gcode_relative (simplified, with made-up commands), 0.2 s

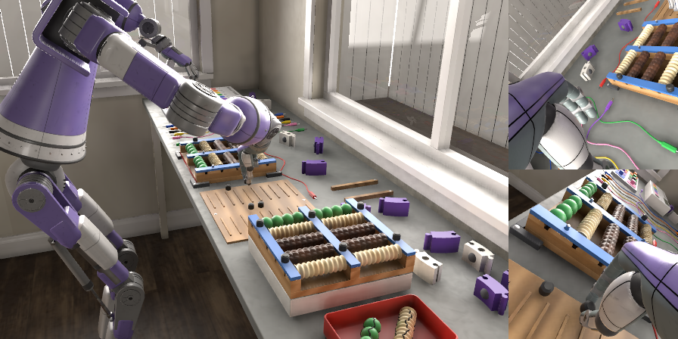R 437 -134 26, 0 0 -100, 0 100 0, 3, tips 15 33 124, 17 58 125, 7 44 70, -10 40 62. L 350 358 196, 0 0 -100, -86 51 0, 61, tips 15 -9 124, 21 -85 125, 4 -85 125, -12 -85 122. Base. Camera 41 -1385 611, 29 87 -39, 95 -32 -1

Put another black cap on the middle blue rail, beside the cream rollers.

T1 G91 G1 X1.7 Y5.5 Z36.3 A0.0 B0.0 C0.0 S0.0
T1 M100 (thumb) -0.5 -2.3 0.9
T1 M100 (index) -0.8 2.0 1.0
T1 M100 (middle) 0.0 0.1 -1.7
T1 M100 (ring) 0.0 0.0 -1.7
T2 G91 G1 X0.0 Y0.0 Z0.0 A0.0 B0.0 C0.0 S60.9
